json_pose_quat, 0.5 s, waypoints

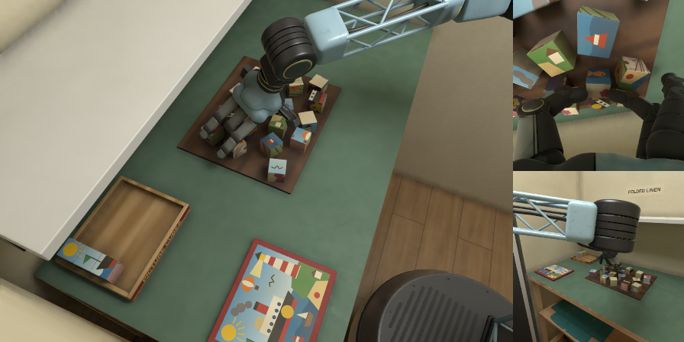R 823 -9 57, 35 0 -94, 17 98 6, 32, tips 0 -29 158, 30 111 167, 0 26 160, -30 111 167. Camera 482 459 738, 29 -45 -84, -83 -56 1
{"arm": {"position": [0.823, -0.009, 0.057], "rotation": [0.178, 0.090, 0.980, 0.016], "gripper": 0.032, "thumb": [0.000, -0.029, 0.158], "index": [0.030, 0.111, 0.167], "middle": [0.000, 0.026, 0.160], "ring": [-0.030, 0.111, 0.167]}}

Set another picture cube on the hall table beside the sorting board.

{"arm": {"position": [0.766, 0.036, 0.104], "rotation": [0.177, -0.046, 0.982, 0.034], "gripper": 0.017, "thumb": [0.000, -0.028, 0.157], "index": [0.030, 0.111, 0.168], "middle": [0.000, 0.024, 0.158], "ring": [-0.030, 0.110, 0.168]}}
